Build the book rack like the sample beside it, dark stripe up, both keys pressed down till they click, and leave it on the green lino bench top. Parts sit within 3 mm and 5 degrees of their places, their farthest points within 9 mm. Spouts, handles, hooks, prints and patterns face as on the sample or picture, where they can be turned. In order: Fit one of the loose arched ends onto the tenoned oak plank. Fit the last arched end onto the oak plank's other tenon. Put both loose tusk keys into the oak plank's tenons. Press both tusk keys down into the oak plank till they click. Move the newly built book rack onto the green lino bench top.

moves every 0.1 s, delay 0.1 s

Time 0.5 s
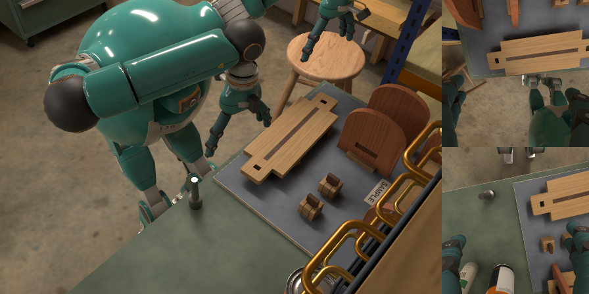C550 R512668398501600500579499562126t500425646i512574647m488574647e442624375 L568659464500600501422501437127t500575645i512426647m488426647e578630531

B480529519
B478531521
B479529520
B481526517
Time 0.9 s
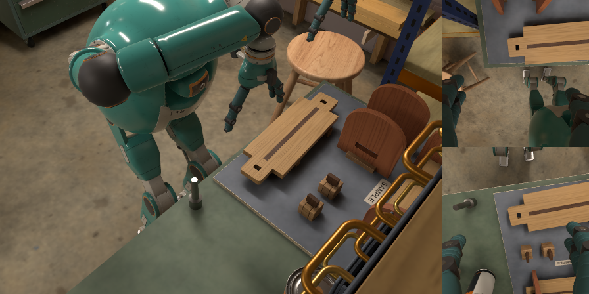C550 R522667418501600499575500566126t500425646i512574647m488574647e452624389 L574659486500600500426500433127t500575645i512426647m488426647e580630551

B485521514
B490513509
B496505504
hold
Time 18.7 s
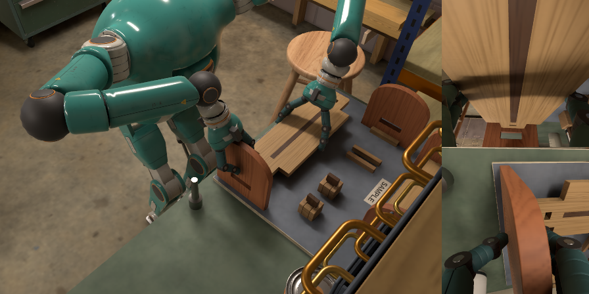C550 R515701403537592489564484575014t500483646i512514648m488515647e423642385 L560718445466588466571500430123t500570647i512431647m488431647e591643535

Rt500519491i500485493m500488494
Rt500530484i500477489m500480490
Rt500531482i500475488m500478489
R502497502499500500500t500530483
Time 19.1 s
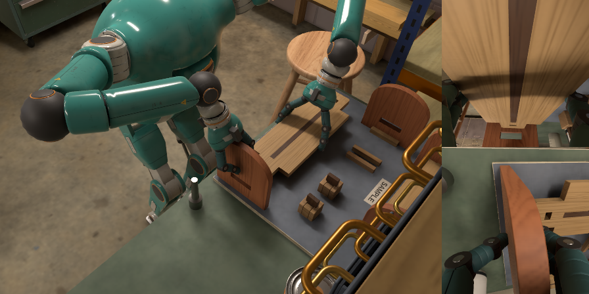C550 R515702403537592489564484575011t500485645i512513647m488514646e423642385 L560718445466588466571500430123t500570647i512431647m488431647e591643535

R504495504498500501500e508493502
R507493507498501502500e514490503
R509492509497501503500
R508493509
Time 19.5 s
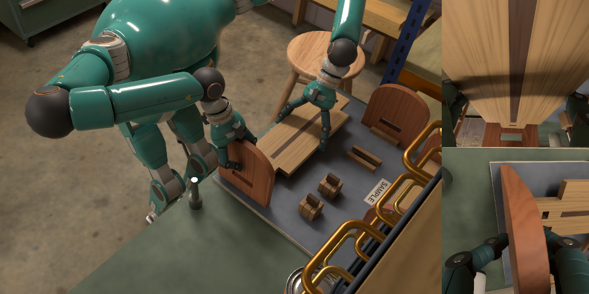C550 R517700405535593487564486575011t500485645i512513647m488514646e427640386 L560718445466588466571500430123t500570647i512431647m488431647e591643535

R506495507498500502500
R503497504
L500498500
L500497500
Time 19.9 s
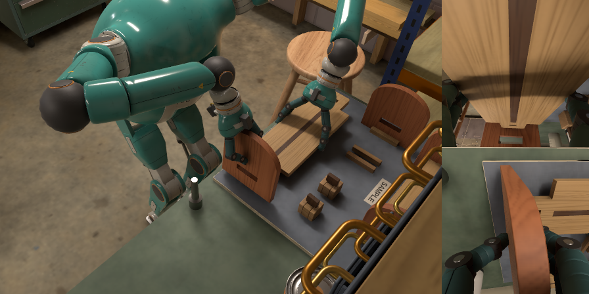C550 R519698408532593484565491575011t500485645i512513647m488514646e433638386 L560718445466588466571500430123t500570647i512431647m488431647e591643535

L500495500
L500494501499500501500
L499493501498500503500
L499495500496501504500
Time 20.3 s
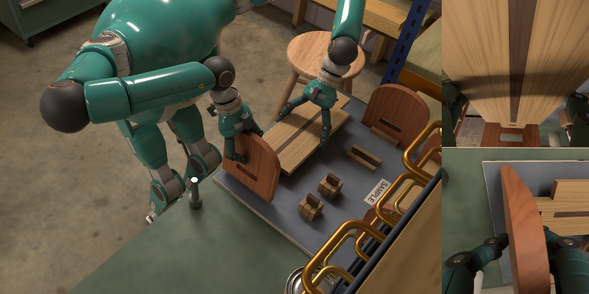C550 R519698408532593484565490575011t500485645i512513647m488514646e433638386 L560717445466588465571500430123t500570647i512431647m488431647e591642535

L499498500495501504500
L499500500496500504500
L500499500498500503500
hold
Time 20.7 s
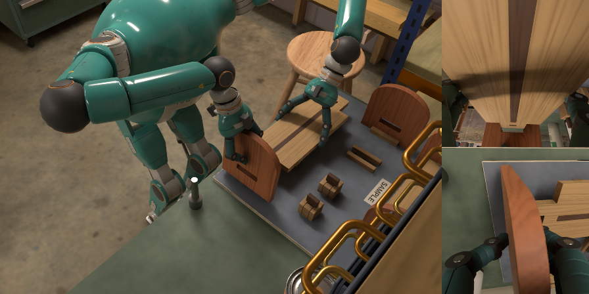C550 R519698408532593484565490575011t500485645i512513647m488514646e433638386 L559716445461583460571500430123t500570647i512431647m488431647e592645538

hold
hold
R502500501500501500500
R503501502499502500500
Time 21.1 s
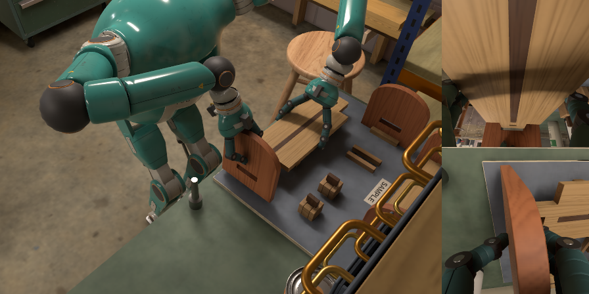C550 R519698408532593484565490575011t500485645i512513647m488514646e433638386 L559716445459582460571501429123t500570647i512431647m488431647e592646539

R504501504499502501500
R505501505499502501500
R506501505500502500500
R505500506501501499500
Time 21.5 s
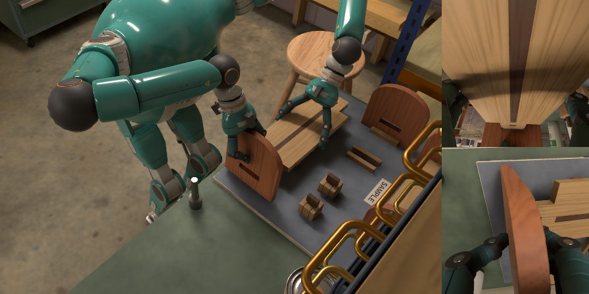C550 R522699409531594482568492573011t500485645i512513647m488514646e436638387 L559716445460582460571501429123t500570647i512431647m488431647e592646539

R506500507502500497500
R508500508503500496500 L499499501499500500500
R510500511503500497500
R512500513502499498500 L499499500
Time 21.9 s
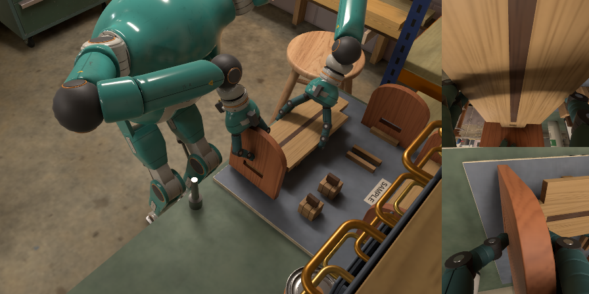C550 R524699412534593485568487572011t500485645i512513647m488514646e438638387 L559716445460582460571500429123t500571647i512431647m488431647e592646539

R514500515502499498500
R513500514
R511500513e513496504
R509499510501500499500
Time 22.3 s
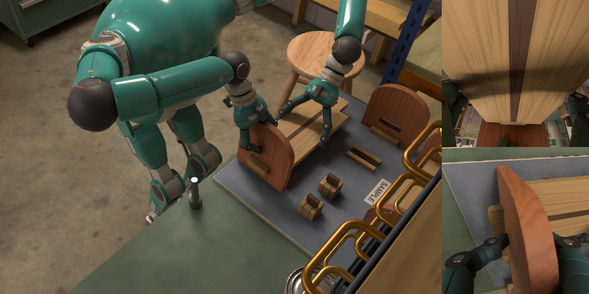C550 R530700418535593487567485573011t500486645i512513647m488514646e444638387 L559716445460582460571500429123t500570647i512431647m488431647e592646539

R506499507
R505499505
R503499503t500528484i500475487m500477488
R501499502
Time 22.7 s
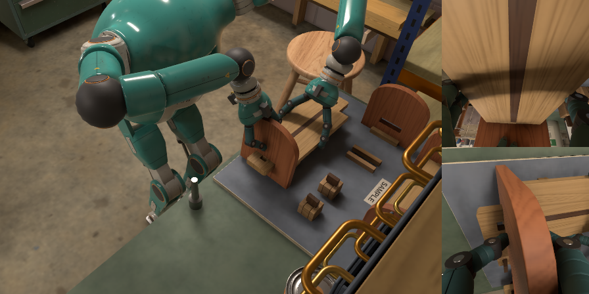C550 R532700420535593487567485572011t500486645i512513647m488514646e448637389 L559716445460582460571500429123t500571647i512431647m488431647e592646539

R500500502500500499500 L498499499
R500501501499500500500 L498501499
R500502501499500501500 L498502499
R500502500499500501500 L499502499
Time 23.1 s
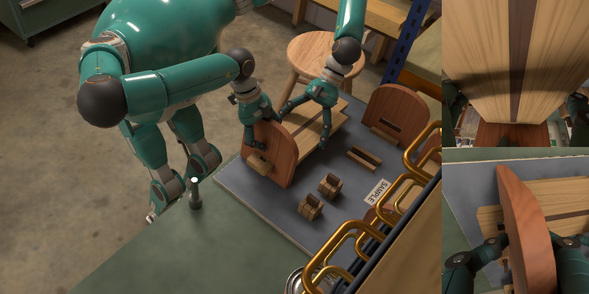C550 R532701420534593486567486573011t500485645i512513647m488514646e449637389 L559717445460582460571500429123t500570647i512431647m488431647e592646539

R500502500498500501500 L499502500
R499502500 L499502500
hold
R499500500500500500500
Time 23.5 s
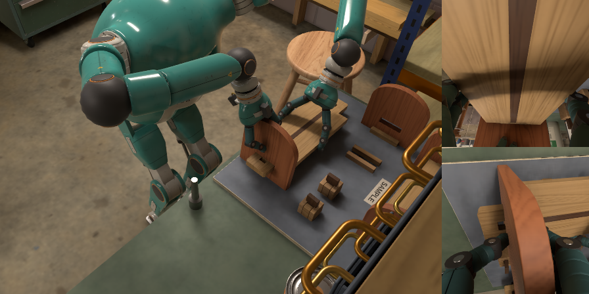C550 R532702420533593484568489573011t500486645i512513647m488514646e450637389 L559718445460582459571500429123t500570647i512431647m488431647e592647539

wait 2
Rt500522489i500481491m500482492 Lt500473505i500522504m500522504
R500499500t500508497i500493498m500494498 L499499500t500491503i500507502m500507502
Rt500499500i500501500m500501500 Lt500501500i500499500m500499500
R500496500t500498500i500502500m500502500 L500496500t500502500i500498500m500498500
R499487502t500497500i500503500m500503500 L501486501t500502499i500497500m500497500
R497475505t500497500i500504500m500504500 L503476504t500503499i500497500m500496500
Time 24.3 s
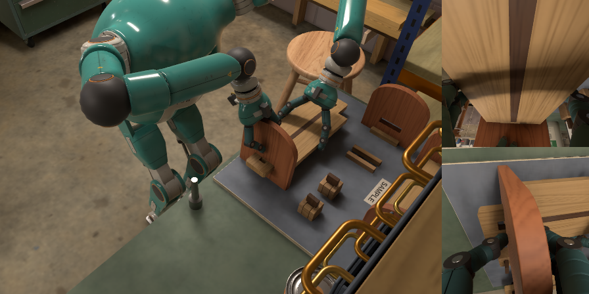C550 R532701420533593484568489573015t500483645i512515647m488516646e450637389 L559717445460582459571500429127t500573646i512428646m488429647e592646539

R495461509t500490500i500511499m500509500 L509464510t500508496i500491496m500491496e495486517
R494452512t500493500i500509499 L515456516m500492496
R495458511e495480510 L515462517i500494497
R496471507t500498500i500503500e496485508 L512474513t500503498
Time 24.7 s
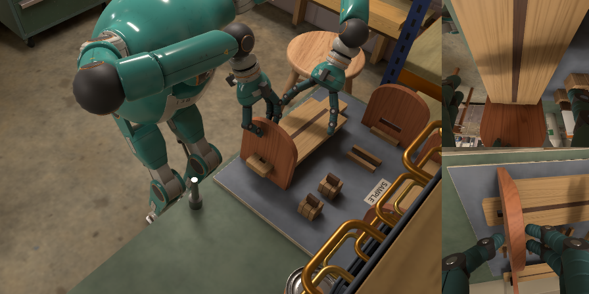C550 R530685423533593484568488573030t500475645i512523646m488523646e447630392 L562702449460582459571500429127t500579643i512421644m488422644e591641546

R498486503 L507486506
R499496500
hold
hold
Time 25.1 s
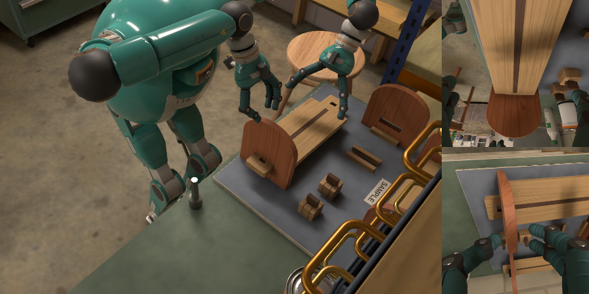C550 R528678425533593484568488573034t500474645i512525646m488525646e446626394 L566695452459582459571500429127t500582641i512419643m488419643e590640550

hold
Rt500488503i500512503m500512503
Rt500462501i500534501m500534501
Rt500439490i500554495m500556494
Rt500441481i500562482m500560485
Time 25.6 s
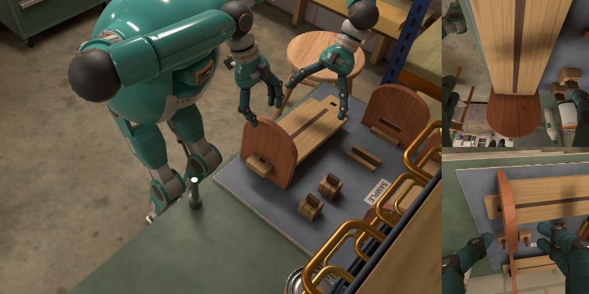C550 R529678425533593484568488573075t500452648i512544649m488544649e446626394 L566695452459582459571500429127t500582641i512419643m488419643e590640550

Rt500458480i500545482m500547481
Rt500478486i500528484m500527484
Rt500491493
hold
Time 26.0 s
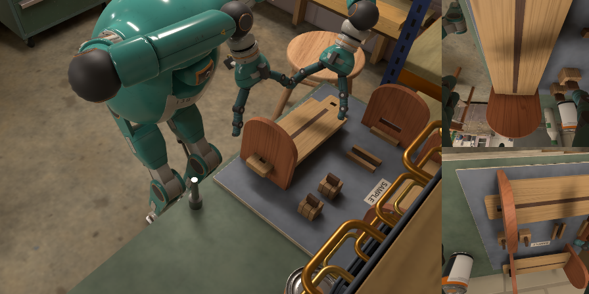C550 R529678425533593484568488573126t500403631i512599631m488599632e446626394 L566695452459582459571500429127t500582641i512419643m488419643e590640550

Rt500496495m500502498
Rt500498498
R501500501500499500500t500503503i500496503m500496503 Lt500495503i500505503m500504503
R503500502500497500500t500512510i500487508m500487508 L502498501500502498500t500487504i500513504m500512504
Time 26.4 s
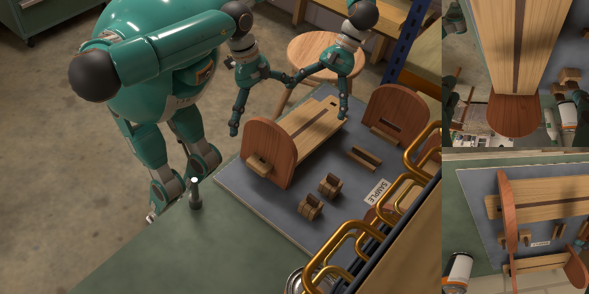C550 R529678425533593484567488573126t500398626i512602629m488602629e446626394 L566695452459582459571500429127t500582641i512419643m488419643e590640550

R506500503499495501500 L506496502499505496500t500487504i500513504m500513504
R511500506499490502500t500514511i500489507m500489507 L512494503499510492500t500491502i500511502m500512502
R516500510499485503500t500511508i500491506m500490507 L517492505499515488500t500498500i500512500m500512500
R522500514498480504500t500506504m500494504 L522488506499520484500i500512500m500512500
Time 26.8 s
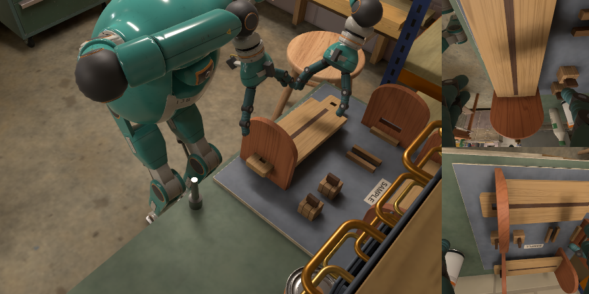C550 R532677428533594487559491580126t500411637i512589637m488589637e449627395 L570693453463585463562494422120t500569645i512433647m488433647e590640550

R526500516498476504500t500504503i500494504m500494504 L525486506499522482500t500497500i500511500m500511500
R528500517498474504500t500504502i500497501m500497501e530505510 L526486507500523481500t500489500i500512500m500512500
R528502517498473504500t500511505i500493503m500492503e530505512 L527487507500524481500t500488500i500512500m500512500
R527504516498473504500t500503501i500497501m500497501 L527488506499524481500t500489500i500511500m500512500
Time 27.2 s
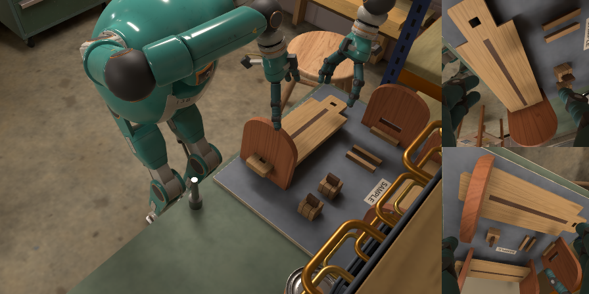C550 R543678435529595495527496596126t500418642i512582642m488582641e461629398 L581688456475593473530480407099t500563646i512447647m488447647e589638547

R524508515497473504500t500507503i500493503m500494503 L528489504499524481500t500491500i500512500m500512500
R520514513497473504500t500510504i500490504m500491504 L529491502499524481500t500492500i500512500m500512500e497493497
R516521510498473504500t500511504i500490504m500491504 L529493501499523481500t500491500i500512500m500512500
R513526507498473504500t500494498i500503500m500503500 L529494500499523480500t500490500i500512500m500512500
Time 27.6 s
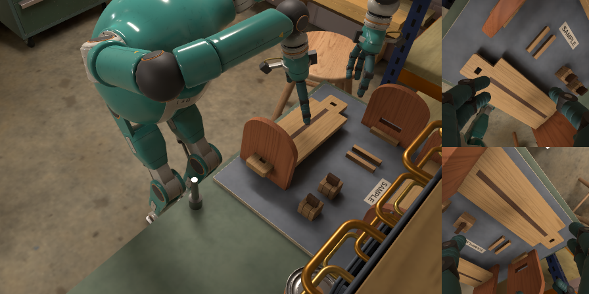C550 R553682441523597502487501599126t500428646i512574645m488574645e474634402 L594683458493597477488476404074t500552646i512461647m488461647e588636545

R511530506498473504500t500487495i500509497m500509497 L530495499499524481500t500489500i500512500m500512500
R510531506498473504500e518518506 L531495499498524481500t500490500i500505500m500505500
R510531506497474504500t500494497 L530495500498523481500t500489500i500505500m500505500
R509526505498478503500 L525495501499520483500t500488500
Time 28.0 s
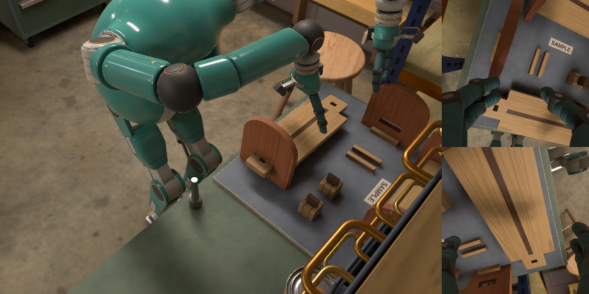C550 R558695443514599507449501586126t500419642i512580643m488580643e482643404 L607681458512596474450483415051t500540646i512472647m488472647e588636545

R506521504498482503500 L521497501499517486500t500488500
R504514502499488502500 L514498500499512490500t500493499i500507499m500507499
R503508502499493501500 L508499500500506494500t500497500i500501500m500501500
R501504501 L504499500500502498500t500498500m500499500
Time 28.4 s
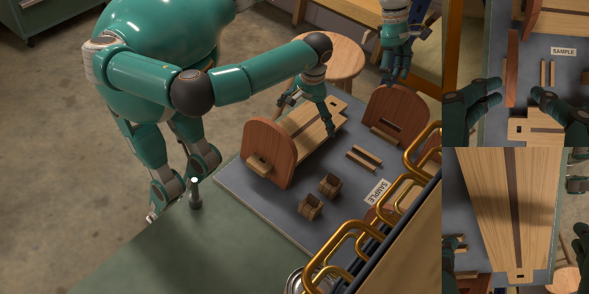C550 R560704445508599507430501572126t500417641i512581643m488581643e488649407 L615680458523592469430494429035t500528645i512476647m488477646e589637548

R500501500500499500500
L500500500500500500500m500498500
Li500499500
R500500500
R500502500 L501504499
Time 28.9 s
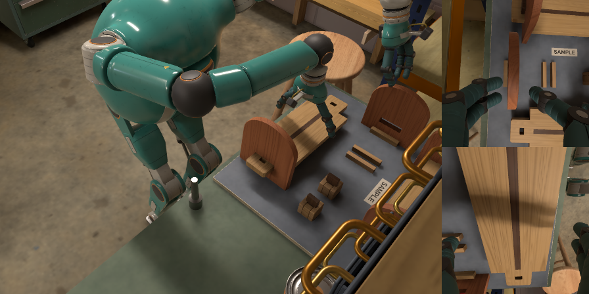C550 R560704445508599507429501570126t500417641i512581643m488581643e489650407 L616679458524592469429495430035t500527645i512475647m488475647e589637548

R500504500 L502511498
R500509501 L504521497
R501514501 L506528495
R501518502 L508534494
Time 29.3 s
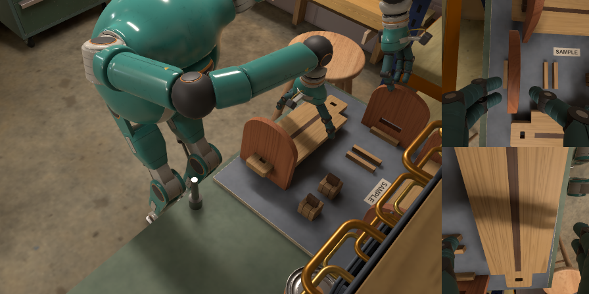C550 R560706445508599507429501570126t500417641i512581643m488581643e489651407 L617684457524592469429495430035t500527645i512475647m488475647e589638548

R501519502e502506500 L508536493e503507494
R501517502 L507532494e503507494
R500512501 L505524495e503507495
R500508500 L504516497
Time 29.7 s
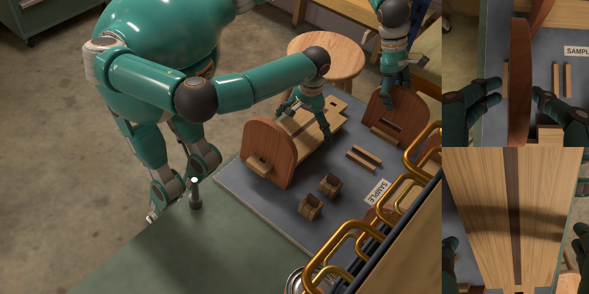C550 R561714446508599507429501570126t500417641i512581643m488581643e490654407 L620698454524592469429495430035t500527645i512475647m488475647e591642545

R500504500 L502510498
hold
L500501500
hold
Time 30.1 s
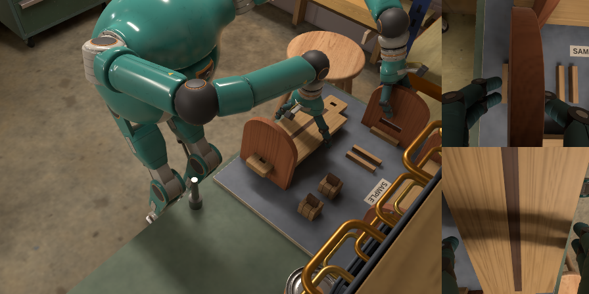C550 R561716446508599507429501570126t500417641i512581643m488581643e490655407 L621703453524592469429495430035t500527645i512475647m488475647e592644544

hold
Rt500508504i500494503m500493504 Lt500495500i500505500m500505500
hold
Rm500493503 Lt500495500i500505500m500505500
R500501500i500496502m500493501 Lt500495500i500505500m500505500
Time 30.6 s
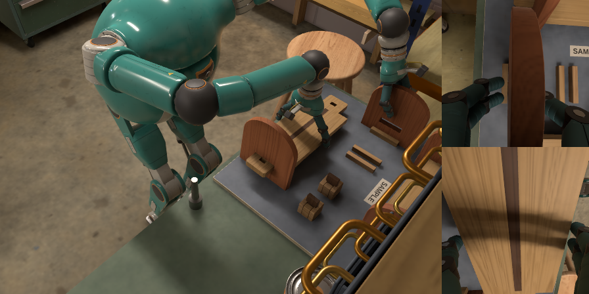C550 R561716446508599507429501570126t500424645i512576645m488576646e490655407 L621703453524592469429495430028t500523645i512479647m488478647e592644544

Ri500496501m500494500 Lt500495500i500505500m500505500
Rt500501500m500495500 Lt500495500i500505500m500505500
Rt500503500i500494500m500500501 Lt500495500i500505500m500505500
Rt500505500i500495500 Lt500495500i500505500m500505500
